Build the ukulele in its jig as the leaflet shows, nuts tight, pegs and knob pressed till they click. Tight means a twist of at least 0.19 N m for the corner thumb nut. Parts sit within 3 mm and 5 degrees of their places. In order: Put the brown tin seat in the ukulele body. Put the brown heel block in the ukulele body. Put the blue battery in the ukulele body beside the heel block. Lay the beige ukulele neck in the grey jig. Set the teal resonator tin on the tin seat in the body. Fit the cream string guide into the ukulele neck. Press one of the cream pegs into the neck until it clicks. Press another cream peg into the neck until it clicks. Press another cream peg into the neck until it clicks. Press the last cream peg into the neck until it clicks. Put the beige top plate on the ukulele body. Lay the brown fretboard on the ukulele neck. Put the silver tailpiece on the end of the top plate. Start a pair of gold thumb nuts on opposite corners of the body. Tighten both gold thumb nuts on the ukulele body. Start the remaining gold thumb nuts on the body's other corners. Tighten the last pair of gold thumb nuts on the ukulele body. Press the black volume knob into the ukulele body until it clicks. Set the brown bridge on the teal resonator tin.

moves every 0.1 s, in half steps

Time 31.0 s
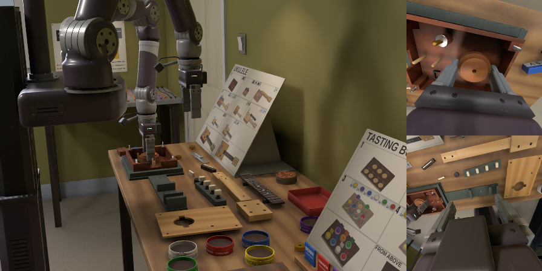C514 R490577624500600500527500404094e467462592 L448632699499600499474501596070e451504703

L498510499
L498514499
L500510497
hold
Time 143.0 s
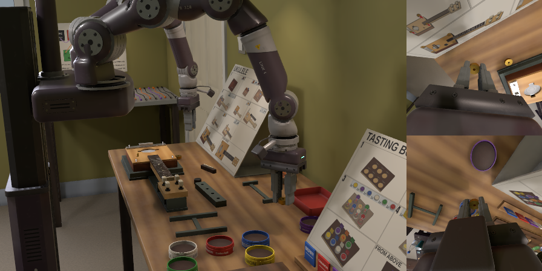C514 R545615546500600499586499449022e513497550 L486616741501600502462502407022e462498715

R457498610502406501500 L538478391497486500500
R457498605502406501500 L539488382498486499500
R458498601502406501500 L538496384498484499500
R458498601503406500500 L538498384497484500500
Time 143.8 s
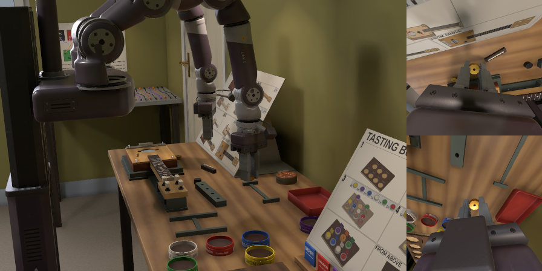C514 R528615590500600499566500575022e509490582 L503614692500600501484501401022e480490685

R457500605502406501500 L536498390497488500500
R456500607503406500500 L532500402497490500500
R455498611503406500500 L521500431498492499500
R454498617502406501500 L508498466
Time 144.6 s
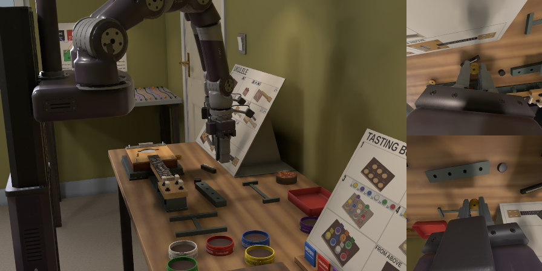C514 R512615632501600500459501591022e494492614 L509614675500600500491500400022e485490670

hold
hold
hold
hold
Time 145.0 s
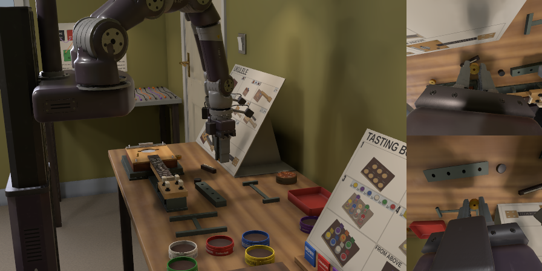C514 R512615631500600500459500591022e493492614 L509614674500600500491500400022e485490670

hold
B496504500
B488511500
B479519500
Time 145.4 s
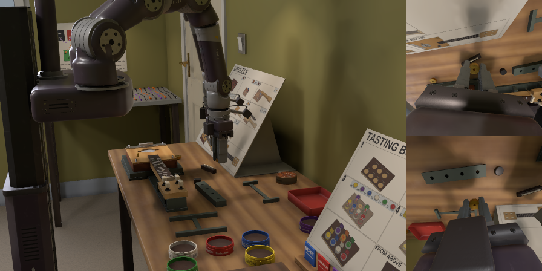C514 R509616633500600501459499591022e490492616 L506614676500600501491501400022e482490671

L490496503498500499500 B472526499
B464532499
R496498505 L495498504 B458538500
B454542500
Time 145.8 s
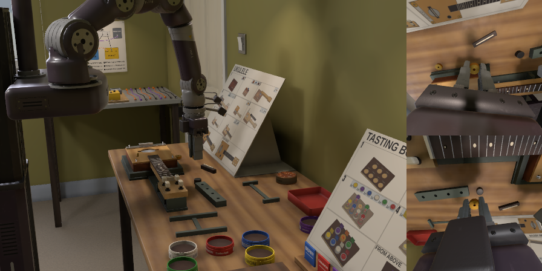C514 R489615643500600501459500591022e473492624 L486614686500600500491500400022e465490680

B452544499
B451545499
B451545500
B452543500
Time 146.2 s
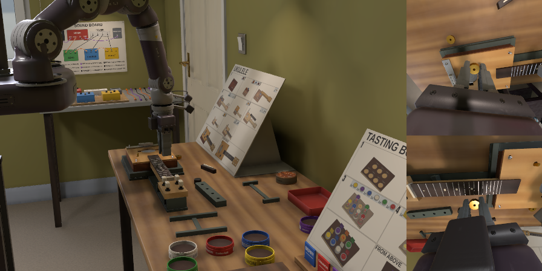C514 R464615656500600500459500591022e448492637 L460614699500600500491500400022e439490693

B457539499
B462535499
B468529500
B476522500
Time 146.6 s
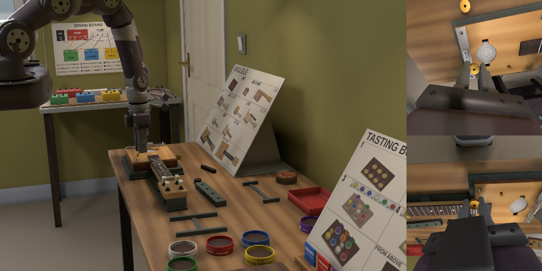C514 R445615666501600500459500591022e428492647 L442614709500600500491500400022e420490703

B484515500
hold
hold
hold
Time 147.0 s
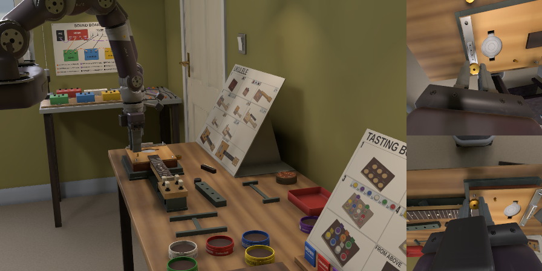C514 R442615667500600500459500591022e423492650 L439614710500600500491500400022e415490706

hold
hold
hold
hold
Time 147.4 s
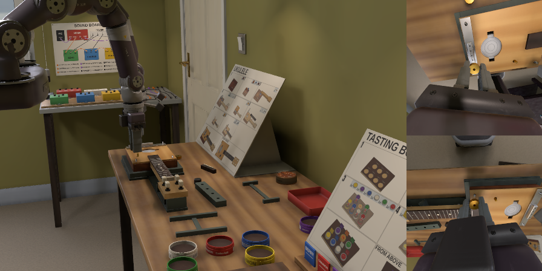C514 R442615667501600500459500591022e423492650 L439614710500600500491500400022e415490706

hold
hold
R494506498 L519488504
R487512501 L541480512
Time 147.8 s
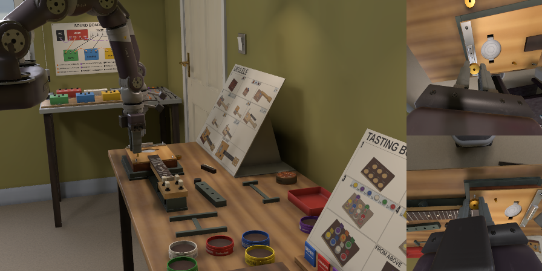C514 R441617667500600500459500591022e423493650 L442613711500600500490500400022e415490706

R489514502 L563486522
R496512499 L578500525
L571518522
R500502497 L553528516
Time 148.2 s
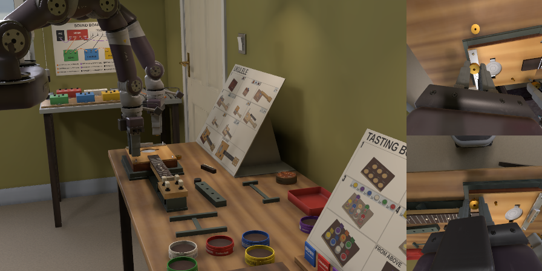C514 R441619667500600500459500591022e423495651 L457615716499600500491499400022e418497708

L527526507
L507516500
L500506497
hold
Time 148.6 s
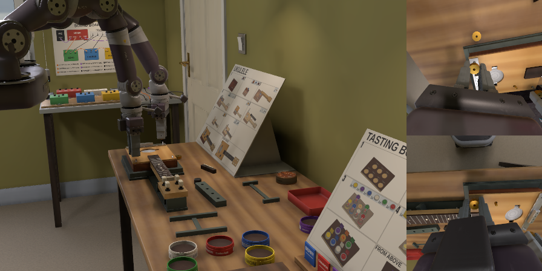C514 R440619667500600500459500591022e423495651 L459618716500600500491500400022e419502708

R500498500 L497500498
hold
R498498499
hold
hold
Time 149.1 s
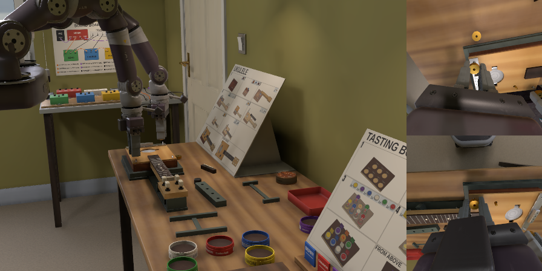C514 R440619667500600500459500591022e423495651 L459618716500600500491500400022e419502708

R497498498
hold
hold
hold
R501504498501498498500 L501504498
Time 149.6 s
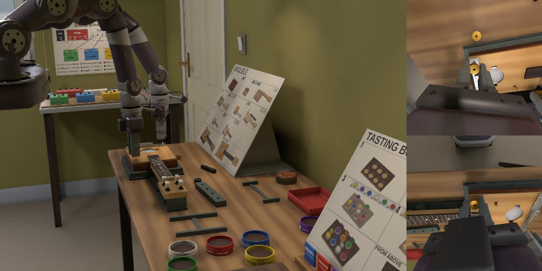C514 R440619667500600500459500591022e423495651 L459618716500600500491500400022e419502708

R504510498502498497500 L504510498500498500500
R502510497 L503508500
R500506497 L501504498500500500500
R498506499 L498506499
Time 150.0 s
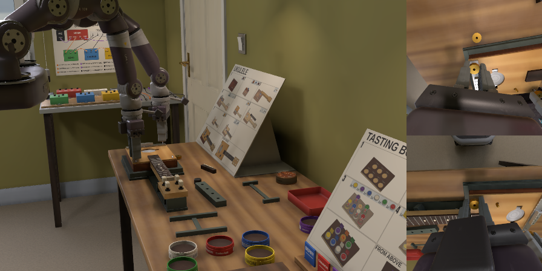C514 R441621667502600501458499591022e423497651 L460620716500600500491500400022e420505708

R498506499 L498506499
R498506499 L498504499
R498506499 L498504499
L498502499
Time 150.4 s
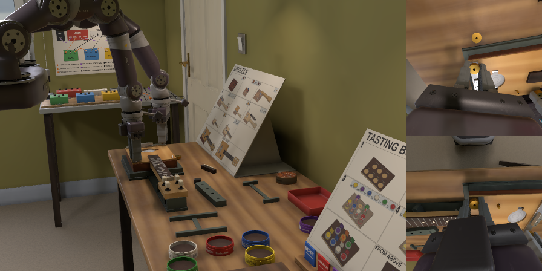C514 R441623667502600501458500591022e424498651 L460622716499600500491500400022e420506708

hold
hold
R498500499501548498500 L498502499500548500500
R498500499503598500500 L498502499500598500500
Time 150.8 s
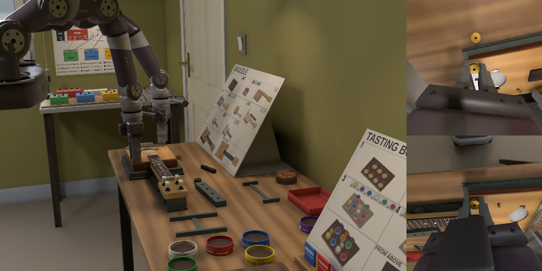C514 R441623667502600501471500596022e424498651 L460622716499600500478500403022e420507708

R498500499503616502500 L498502499500618500500
R498500499503618502500 L498502499500620500500
R497500498503618502500 L499502502500620500500
R497500498504618501500 L499502502500620500500
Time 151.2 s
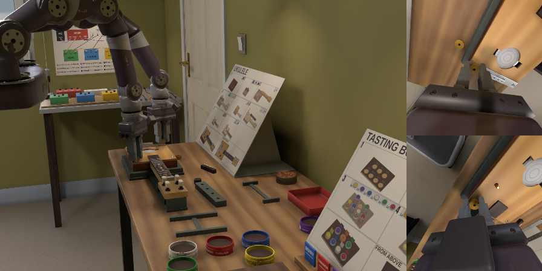C514 R441623667502600501555498583022e423499651 L459622716499600500411499455022e420507708

R497500498503618502500 L499502502501618498500
R498500496502620501500 L499502502501620498500
R498500496502620501500 L502502501501622498500
R495500496503620502500 L502502501501622498500
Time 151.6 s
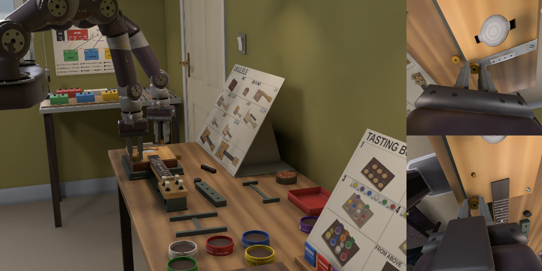C514 R441623667503600501599497510022e423499651 L459622716499600500409499541022e420507708

R495500496503620502500 L502502501501620498500
R495500496503618502500 L502502501501618498500
R495500496503620502500 L502502501501620498500
R495500496502620504500 L502502501500620500500
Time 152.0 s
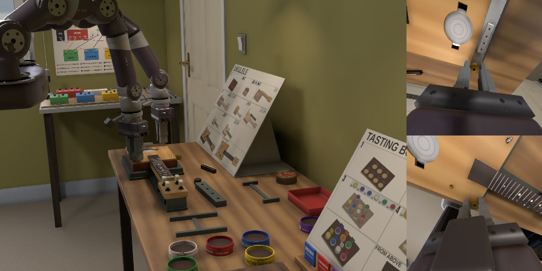C514 R441623667503600501571499430022e423499651 L459622716499600500473500596022e420507708

R495500496502620504500 L503502500500622500500
R495500496503618502500 L503502500500620497500
R494500498505620504500 L503502500500622497500
R494500498505618504500 L500502500501620498500
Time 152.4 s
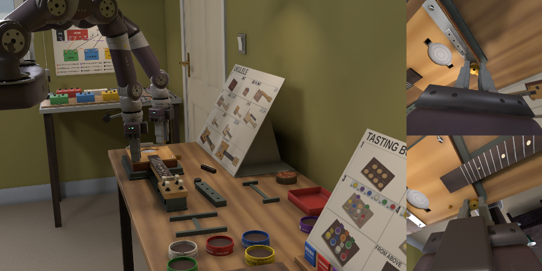C514 R441623667503600501491501400022e423499651 L459622716499600500558501582022e420507709

R494500498503620502500 L501502498501620498500
R494500498504618501500 L500502497501618498500
R496500499504618501500 L500502497501620498500
R496500499504620501500 L500502497500622500500
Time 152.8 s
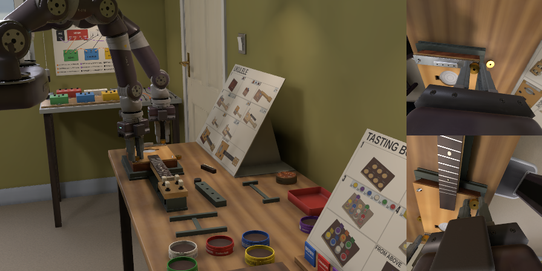C514 R441623667502600501417502444022e423499651 L460622717499600500600501507022e420507708

R496500499504620501500 L498502499500620500500
R496500499504620501500 L498502499498622499500
R496500499504618501500 L497500498500620500500
R496500499504612501500 L497500498500614500500
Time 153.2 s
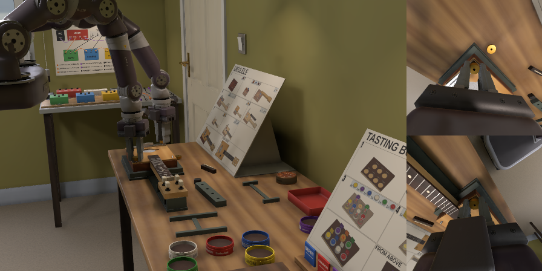C514 R441623667502600501404502529022e423499650 L460622716499600500569501427022e420507708

R496500499502570501500 L497500498500572500500
R496500499502526501500
L496500499500504500500
hold
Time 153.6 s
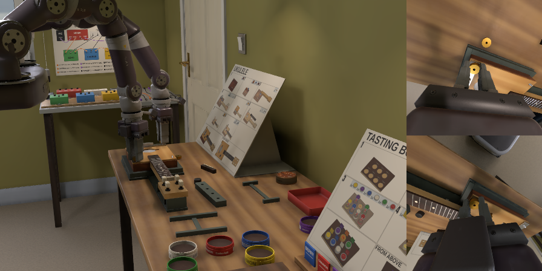C514 R441623667503600501418501557022e422499650 L460622716499600500542501409022e419507708

hold
R497500498500500500510 L496502499500500500510
R497500498500500500509 L496502499500500500509
hold
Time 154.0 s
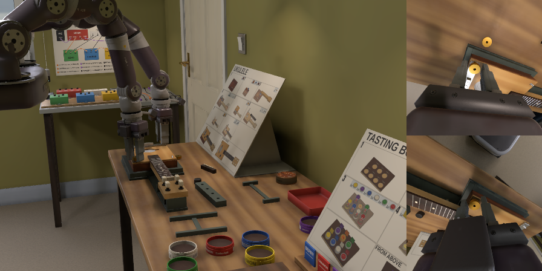C514 R441623667503600501418502557031e422499650 L459622716499600500542500409031e419507708

R500498500
R500498500500492500500 L500496497500492500500
R498498499500452500500 L500496497500452500500
R498498499498410499500 L498498499500410500500
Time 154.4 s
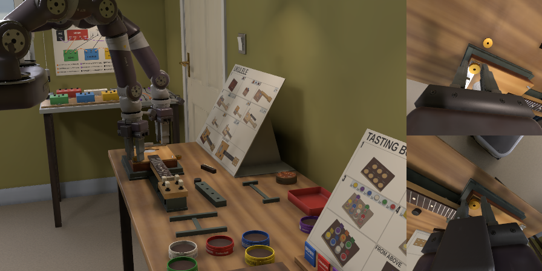C514 R441623667502600501410501544031e423499650 L460622716499600500555500416031e419507708

R498498499498390499500 L498498499500390500500
R498498499498386499500 L498498499500386500500
R498500499498388499500 L498498499500386500500
R498500499497388498500 L498498499500388500500
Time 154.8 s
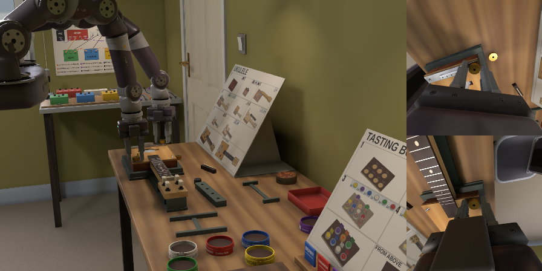C514 R441623667502600502407503464031e423499650 L460622716499600499599501484031e419508708

R498498499497386498500 L498498499500388500500
R498498499498386499500 L498498499500386500500
R498498499498386499500 L498498499502386501500
R498498499497386498500 L498498499502386501500
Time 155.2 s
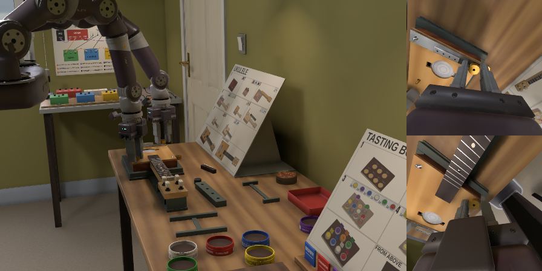C514 R441623667502600502465502406031e423499650 L460622717499600500578501563031e419508708

R498498499497386498500 L500498497500386500500
R498498499497388500500 L498498499500388500500
R498498499497386500500 L498498499500386500500
R498498499497386498500 L498498499500386500500
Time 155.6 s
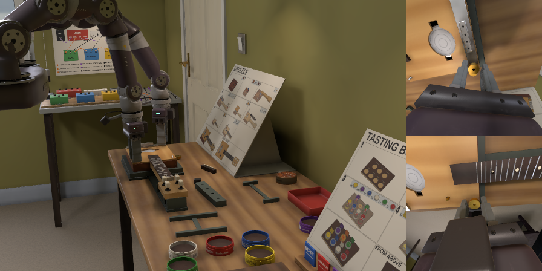C514 R441623667502600501547500411031e423499650 L460622717499600500504500600031e419508708

R498498499497386498500 L498498499500386500500
R498498499498388499500 L497498498500388500500
R500500497498386499500 L497498498500386500500
R500500497498386499500 L498498499500386500500
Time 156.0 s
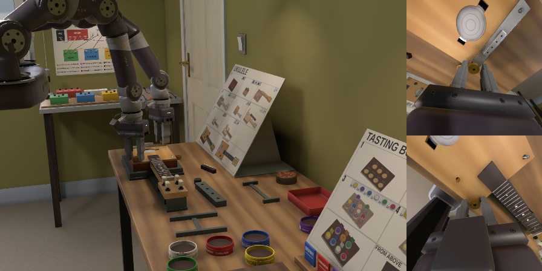C514 R441623667502600501597498477031e423499651 L459622716499600500428499569031e419508708

R498498499497388498500 L498498499500386500500
R498498499497386498500 L498498499500386500500
R498498499498386499500 L498496499501386498500
R497498498498388499500 L498496499501388498500
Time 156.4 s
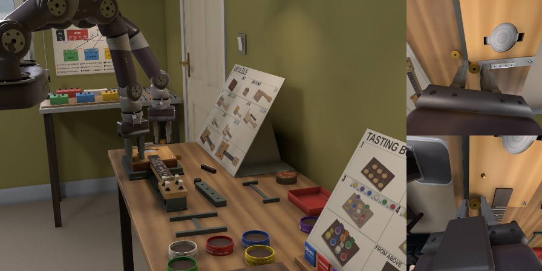C514 R441623667502600501582498557031e423499651 L460622717499600500400499492031e419508708

R498498499497386498500 L500498497500388500500
R498498499497386498500 L500498497500386500500
R498500499498386499500 L498498499500384500500
R498500499498394499500 L498498499500394500500
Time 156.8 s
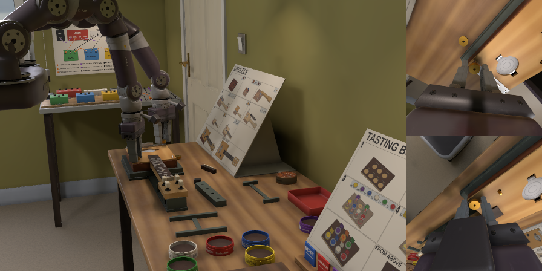C514 R441623667502600501512499599031e423499651 L460622716499600500440499420031e419508708

R498498499498434499500 L497498498500434500500
R498498499500476500500 L497498498500476500500
hold
hold
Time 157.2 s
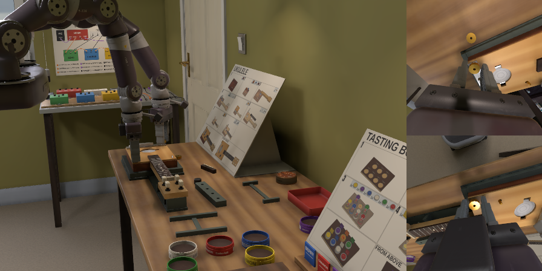C514 R441623667502600501481499598031e423499651 L460622716499600500467499406031e419508708

R498498499500502500469 L498500499500502500469
hold
R498498499
L498498499501500498500
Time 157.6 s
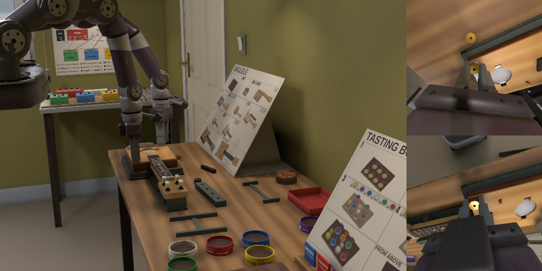C514 R441623667502600501482499598022e423499651 L460622716499600499466499406022e419508708

R498498499501508498500 L498498499501508498500
R498498499501546498500 L498498499500546500500
R498498499502588501500 L498498499500588500500
R498498499503610502500 L498498499501610498500
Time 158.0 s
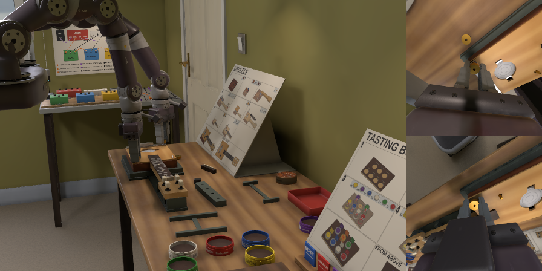C514 R441623667502600501515499599022e423499651 L460622716499600500437499422022e419508708

R498498499504614501500 L498498499501614498500
R497498498503614500500 L498498499500614500500
R497498498503614500500 L498498499500614500500
R498498496504614501500 L498498499501614498500
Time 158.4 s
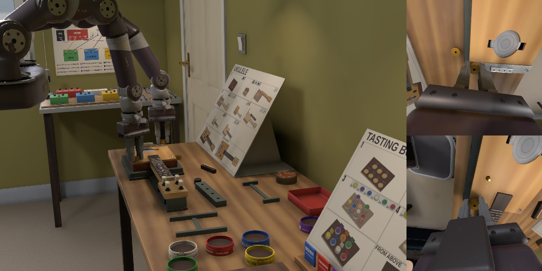C514 R441623667502600500584498554022e423499651 L460622716499600500400499496022e419508708

R498498496504614501500 L498498499501614498500
R497498498503614502500 L498498499500612500500
R497498498503616502500 L497498500500614500500
R497498498502614501500 L497498500500614500500
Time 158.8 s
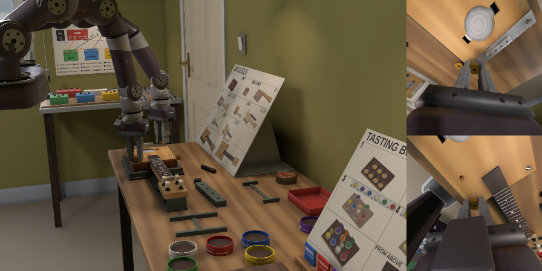C514 R441623667502600501596498472022e423499651 L460622716499600500431499572022e419508708

R495498496502612501500 L500498500500614500500
R495498496503614502500 L500498500500614500500
R495498496503614502500 L500498500500614500500
R494498498503614502500 L500498500500614500500
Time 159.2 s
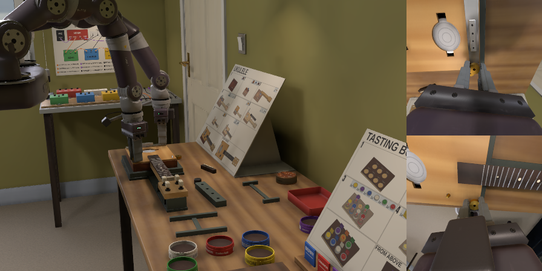C514 R441623667503600501543500410022e422499650 L460623716499600500508500600022e419508708

R494498498503614502500 L500498500500612500500
R494498498503614502500 L500498500498614499500
R494498498503614502500 L500498500498616499500
R494498498506612502500 L499498502500612500500
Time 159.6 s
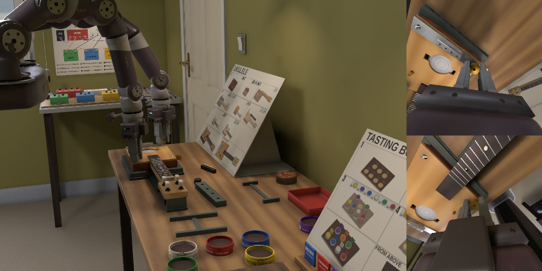C514 R441623667502600500461501408022e422500650 L460623716499600500580501560022e419508708

R496498499504614501500 L499498502501612498500
R496498499504614501500 L498498499501612498500
R496498499504612501500 L498498499501614498500
R496498499504614501500 L498498499501614498500
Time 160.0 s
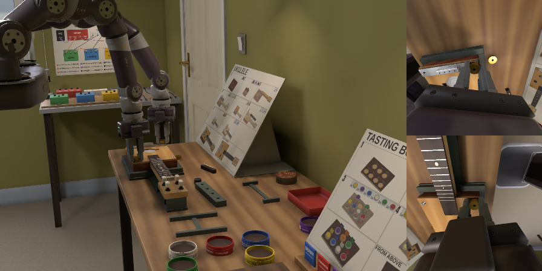C514 R441623667502600501405502468022e422500650 L460623716499600500598501480022e419508708

R496498499503614502500 L498498499501614498500
R496498499503614502500 L498498499500614500500
R496498499502606501500 L500498500500606500500
R497498500502568501500 L500498500500568500500
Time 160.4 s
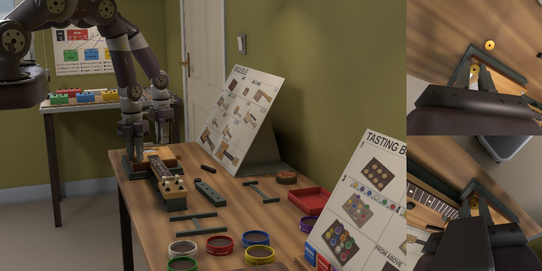C514 R441623667502600501412502548022e422500650 L460623716499600500552501414022e419508708

hold
hold
hold
R497498500500500500510 L498498499498500499510
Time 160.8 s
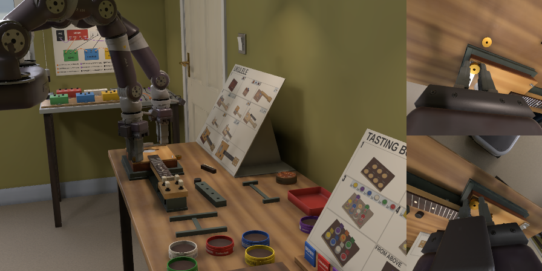C514 R441623667502600501418501557022e422500650 L460623716499600500542501409022e419508708

R497498500500500500509 L498498499498500499509
R498498499 L497498500500498500500
hold
R498498499500476500500 L498496499500474500500
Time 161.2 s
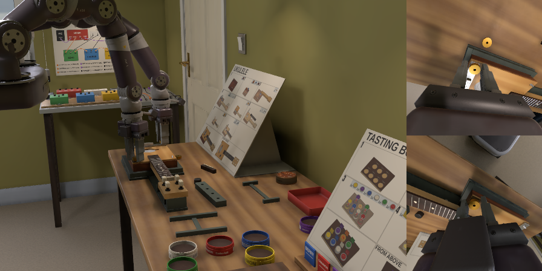C514 R441623667502600501418501557031e422500650 L460623717499600500543500409031e419508708

R498498499500430500500 L500498497500430500500
R498498499498398499500 L498498499500398500500
R498498499498388499500 L497498498500388500500
R498498499498386499500 L497498498500386500500
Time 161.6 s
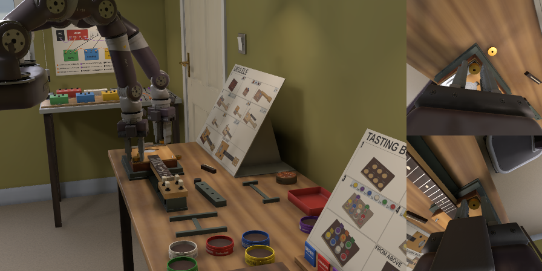C514 R441623667502600501400502495031e422500650 L460623716499600500589500454031e419508708

R498500499498386499500 L498498499500386500500
R498500499498386499500 L498498499500388500500
R498498499498386499500 L498498499500386500500
R498498496498386499500 L498498499500386500500
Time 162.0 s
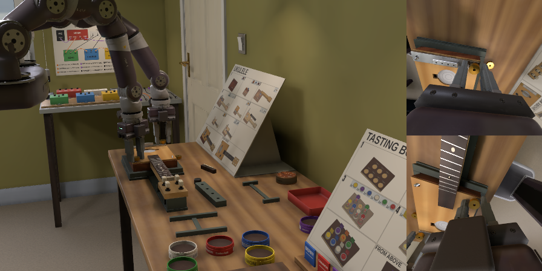C514 R441623667502600501437502422031e422500650 L460623716500600500593500536031e418508708

R498498496498386499500 L498498499500386500500
R498498499497386498500 L500498497500386500500
R498498499497386498500 L500498497499386502500
R498498499498386499500 L498498499499386502500
